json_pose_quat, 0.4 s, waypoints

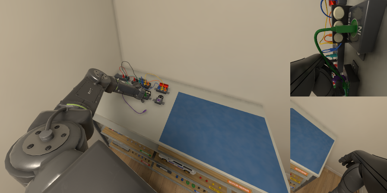R 343 -421 309, 1 0 -100, 100 1 1, 81, tips 13 -10 103, 18 89 104, 3 90 105, -11 90 102, -24 88 86. L 588 514 33, 0 76 -65, -98 -13 -14, 2, tips 12 -29 90, 15 -50 93, 5 -38 53, -8 -36 47, -19 -36 42. Base. Head 37 46. Camera 116 46 624, 56 42 -72, 60 -80 0
{"right": {"position": [0.343, -0.421, 0.309], "rotation": [0.001, 0.704, 0.710, 0.002], "gripper": 0.081, "thumb": [0.013, -0.010, 0.103], "index": [0.018, 0.089, 0.104], "middle": [0.003, 0.090, 0.105], "ring": [-0.011, 0.090, 0.102], "little": [-0.024, 0.088, 0.086]}, "left": {"position": [0.588, 0.514, 0.033], "rotation": [0.319, -0.701, 0.579, 0.267], "gripper": 0.002, "thumb": [0.012, -0.029, 0.090], "index": [0.015, -0.050, 0.093], "middle": [0.005, -0.038, 0.053], "ring": [-0.008, -0.036, 0.047], "little": [-0.019, -0.036, 0.042]}, "base": [0.000, 0.000, 0.000], "head": [0.638, 0.799]}

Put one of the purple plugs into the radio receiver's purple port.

{"right": {"position": [0.344, -0.420, 0.310], "rotation": [0.001, 0.704, 0.710, 0.001]}, "left": {"position": [0.588, 0.513, 0.032], "rotation": [0.318, -0.701, 0.579, 0.268], "gripper": 0.000, "thumb": [0.016, -0.037, 0.086], "index": [0.017, -0.041, 0.087], "middle": [0.005, -0.036, 0.059], "ring": [-0.008, -0.035, 0.050], "little": [-0.018, -0.034, 0.046]}}
